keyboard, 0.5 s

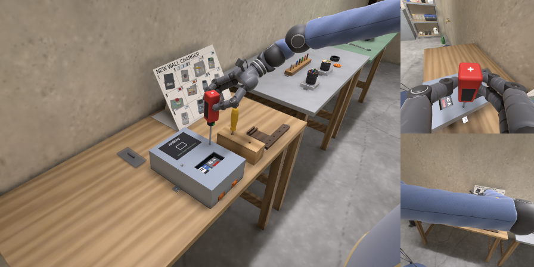R 57 510 860, -79 52 -34, -41 -3 91, 35, tips 0 -27 175, 15 30 178, -15 30 178. Base. Camera 790, 1 60 80, 100 -2 0

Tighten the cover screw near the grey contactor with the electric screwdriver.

> f1 x15
